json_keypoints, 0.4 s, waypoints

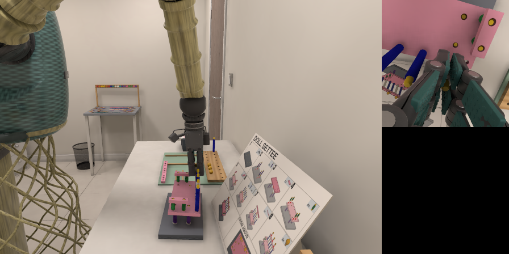R 630 -287 141, 5 -2 -100, 33 94 0, 4. Base. Camera 412 -1042 493, 25 94 -25, 97 -25 0
{"arm": {"points": [624.4, -285.0, 260.3, 626.5, -298.0, 140.5, 634.3, -275.6, 140.5]}, "base": [0.0, 0.0, 0.000]}

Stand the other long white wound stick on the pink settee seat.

{"arm": {"points": [624.0, -284.5, 258.7, 634.8, -296.0, 139.3, 625.7, -277.0, 138.5]}}
